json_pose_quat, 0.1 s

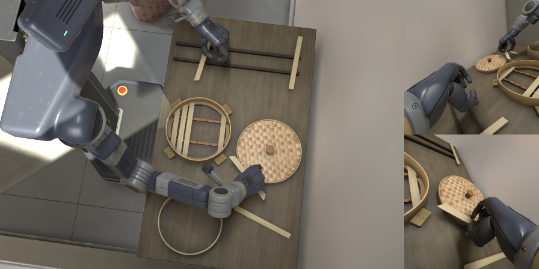R 536 -234 58, 8 7 -99, 70 71 11, 5, tips 18 32 106, 19 60 108, 6 44 69, -10 41 61, -21 40 55. L 379 121 137, 20 -47 -86, -87 32 -37, 8, tips 18 -30 106, 18 -64 108, 6 -43 74, -10 -40 66, -21 -39 60. Base. Camera 425 -422 1463, -4 21 -98, 99 14 -1
{"right": {"position": [0.536, -0.234, 0.058], "rotation": [0.024, 0.380, 0.923, 0.049], "gripper": 0.005, "thumb": [0.018, 0.032, 0.106], "index": [0.019, 0.060, 0.108], "middle": [0.006, 0.044, 0.069], "ring": [-0.010, 0.041, 0.061], "little": [-0.021, 0.040, 0.055]}, "left": {"position": [0.379, 0.121, 0.137], "rotation": [0.046, 0.521, -0.812, 0.260], "gripper": 0.008, "thumb": [0.018, -0.030, 0.106], "index": [0.018, -0.064, 0.108], "middle": [0.006, -0.043, 0.074], "ring": [-0.010, -0.040, 0.066], "little": [-0.021, -0.039, 0.060]}, "base": [0.000, 0.000, 0.000]}

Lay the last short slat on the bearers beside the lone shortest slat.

{"right": {"position": [0.511, -0.205, 0.075], "rotation": [0.036, 0.451, 0.889, 0.067], "gripper": 0.002, "thumb": [0.018, 0.034, 0.105], "index": [0.019, 0.058, 0.107], "little": [-0.021, 0.040, 0.056]}, "left": {"thumb": [0.018, -0.030, 0.107]}}
